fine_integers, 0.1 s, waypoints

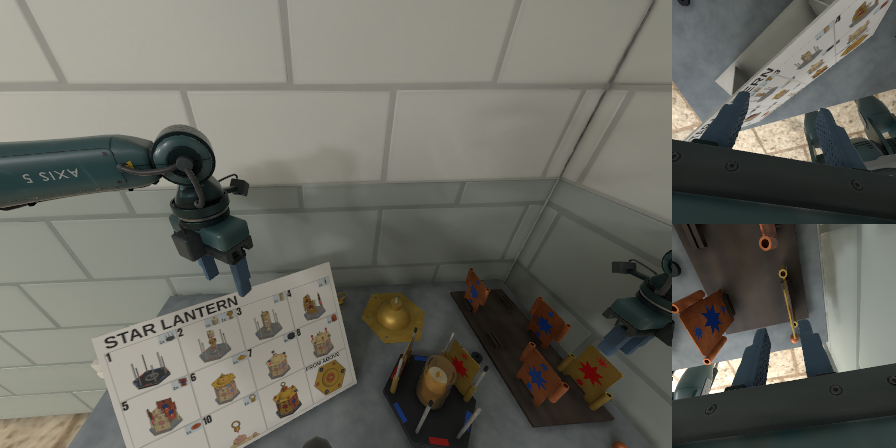R 339 -572 174, 0 0 -100, 0 -100 0, 30. L 414 158 334, 0 1 -100, -52 -85 -1, 68. Base. Camera 119 -6 619, 85 -6 -53, -7 -100 0
33943,-57218,17358,-31390,-21,63,3015,41395,15758,33351,-30163,8511,-6,6797,0,0,0

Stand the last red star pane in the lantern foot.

33948,-57149,17430,-31406,71,53,3015,41394,15757,33351,-30163,8512,-5,6798,27,-35,-3
